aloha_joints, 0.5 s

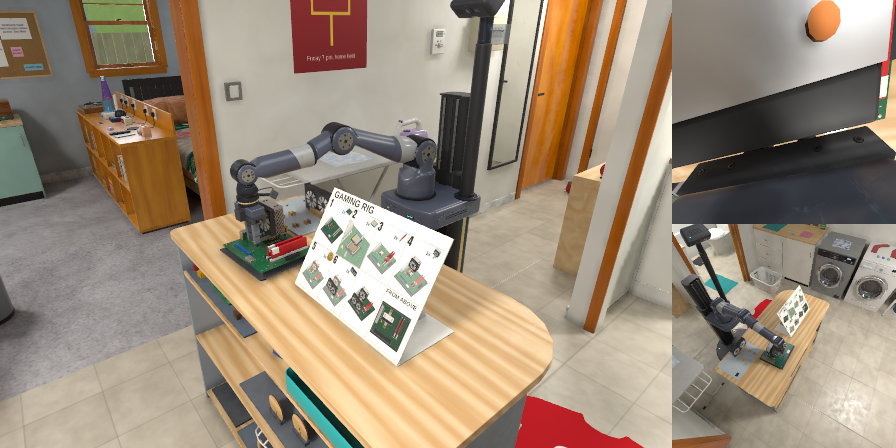R joints 6 79 15 0 87 -10, 735 -75 61, -3 1 -100, -6 100 1, 27. Torso joints 521. Base. Camera 1254 1067 666, -54 -73 -42, -80 61 -2
[0.111, 1.385, 0.270, 0.003, 1.517, -0.169, 0.25, 0.521, 0.000, 0.000, 0.000]

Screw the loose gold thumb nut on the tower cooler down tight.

[0.126, 1.444, 0.150, 0.007, 1.590, -0.191, 0.24, 0.521, 0.000, 0.000, 0.002]
